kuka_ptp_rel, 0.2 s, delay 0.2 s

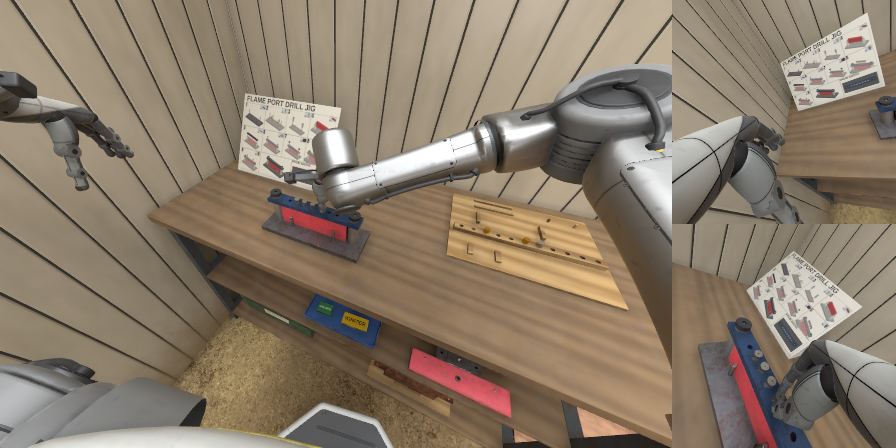R joints 103 24 -95 107 57 -62 95, 592 174 119, 1 2 -100, 92 40 1, 4, tips 16 36 134, 18 63 136, 7 48 68, -11 46 60. L joints -10 81 49 129 79 -102 46, 415 561 284, 0 0 -100, -94 -35 0, 104, tips 9 10 133, 25 -112 135, 6 -113 135, -11 -113 131. Torso joints 658. Base. Camera 134 23 511, 70 17 -69, 24 -97 0

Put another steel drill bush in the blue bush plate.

R: PTP_REL {A1 0.03, A2 0.03, A3 0.04, A4 0.01, A5 0.07, A6 -0.01, A7 -0.04}
R: GRIP(6.3)
R: SET_thumb({thumb_x -0.3, thumb_y -1.8, thumb_z 0.3})
R: SET_index({index_x 0.1, index_y 1.8, index_z 0.1})
